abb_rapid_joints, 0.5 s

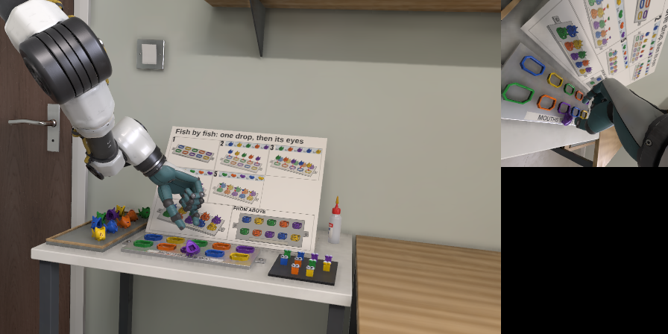R joints -40 48 104 -13 -59 57, 215 -551 75, -26 -45 -85, 88 -46 -3, 20, tips 15 22 125, 15 71 126, 6 43 74, -10 40 66, -21 39 59. Torso joints 461. Base. Camera -756 -734 336, 99 5 -13, 6 -100 6
MoveAbsJ [-40.3,47.6,104.0,-12.7,-59.5,57.0], vmax, fine, tool0;
g_MoveTo 19.9;
Set_thumb [14.7,22.4,124.8];
Set_index [15.0,71.2,125.5];
Set_middle [6.5,43.4,73.9];
Set_ring [-9.5,39.9,66.4];
Set_little [-21.1,38.9,59.4];
Set_torso [461.0];
Set_base [0.0,0.0,0.0];

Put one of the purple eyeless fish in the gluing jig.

MoveAbsJ [-31.1,32.8,95.0,-33.1,-70.2,67.3], vmax, fine, tool0;
g_MoveTo 21.2;
Set_thumb [14.7,21.9,124.8];
Set_index [14.9,72.2,125.5];
Set_middle [6.4,43.4,73.4];
Set_ring [-9.6,40.3,66.0];
Set_little [-20.9,38.9,59.4];
Set_base [-0.1,-0.2,0.0];
